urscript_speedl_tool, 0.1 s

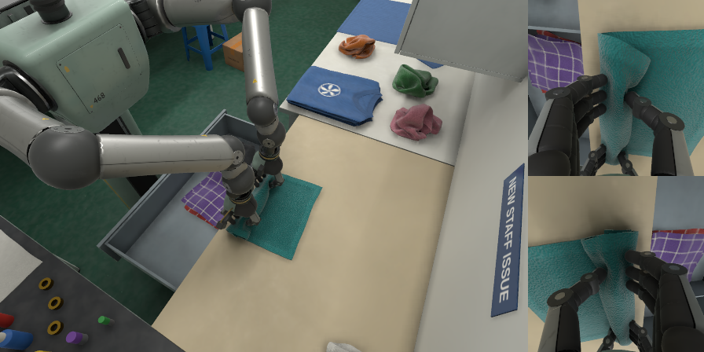R -99 768 398, -7 100 7, -87 -9 49, 24, tips 0 -22 145, 23 20 147, 0 20 147, -23 20 147. L -27 767 532, -10 99 3, 87 10 -49, 24, tips 0 21 145, 23 -20 147, 0 -20 147, -23 -20 147. Base. Camera 1592, -4 81 59, 100 4 0

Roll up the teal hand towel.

speedl(in_tool([-0.001, -0.004, -0.030, 0.15, 0.00, -0.01]), a=5) # right
rq_move(202) # right
set_thumb([0.000, 0.000, 0.000]) # right
set_index([0.000, 0.000, 0.000]) # right
set_middle([0.000, 0.000, 0.000]) # right
set_ring([0.000, 0.000, 0.000]) # right
speedl(in_tool([-0.005, 0.003, -0.028, -0.11, 0.00, 0.00]), a=5) # left
rq_move(205) # left
set_thumb([0.000, 0.000, 0.000]) # left
set_index([0.000, 0.000, 0.000]) # left
set_middle([0.000, 0.000, 0.000]) # left
set_ring([0.000, 0.000, 0.000]) # left
set_base([0.000, 0.000, 0.00])
